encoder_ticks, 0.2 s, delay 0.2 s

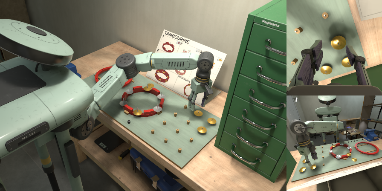R joints -15 107 84 75 74 100 53, 758 -244 85, -1 0 -100, 90 -43 -1, 54. Torso joints 590. Base. Camera -160 -754 929, 57 55 -62, 70 -71 1
1880,3268,3002,2900,2893,3190,2649,54,590,0,0,2048

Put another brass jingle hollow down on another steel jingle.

1890,3231,3028,2904,2929,3150,2697,54,590,0,0,2048
